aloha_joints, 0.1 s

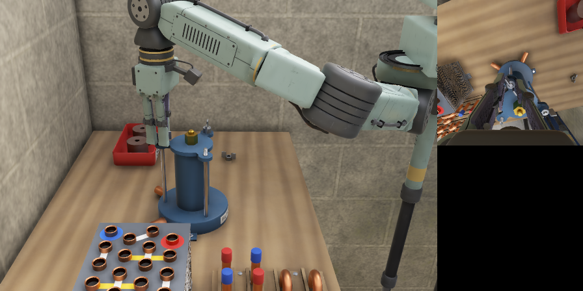R joints -61 107 74 87 -106 -106 -17, 734 139 190, 0 0 -100, -24 -97 0, 21. Torso joints 619. Base. Camera 564 933 568, 6 -89 -45, -100 -7 0
[-1.064, 1.864, 1.291, 1.513, -1.855, -1.858, -0.288, 0.18, 0.619, 0.000, 0.000, 0.000]

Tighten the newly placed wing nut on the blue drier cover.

[-1.064, 1.874, 1.299, 1.512, -1.868, -1.851, 0.260, 0.17, 0.618, 0.000, 0.000, 0.000]
